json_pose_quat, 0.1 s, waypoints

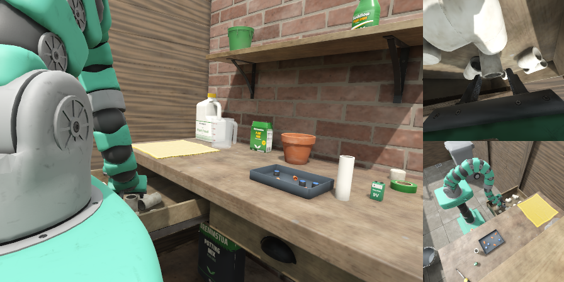R 360 482 64, 38 66 -65, -87 50 0, 55. Camera 38 -310 398, 64 75 -16, 77 -64 4
{"arm": {"position": [0.360, 0.482, 0.064], "rotation": [0.364, -0.454, 0.785, 0.211], "gripper": 0.055}}

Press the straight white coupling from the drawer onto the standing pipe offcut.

{"arm": {"position": [0.360, 0.480, 0.052], "rotation": [0.356, -0.456, 0.788, 0.208]}}
